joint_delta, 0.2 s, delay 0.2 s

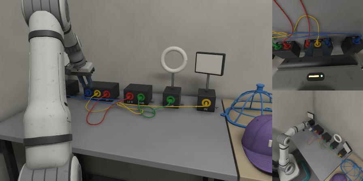R joints -33 22 92 -15 45 35, 605 300 120, 41 4 -91, -11 99 -1, 28. Torso joints 318. Base. Camera -197 -316 417, 87 38 -32, 40 -92 -2

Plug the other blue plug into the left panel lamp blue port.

R617466563555449357500 B500500500
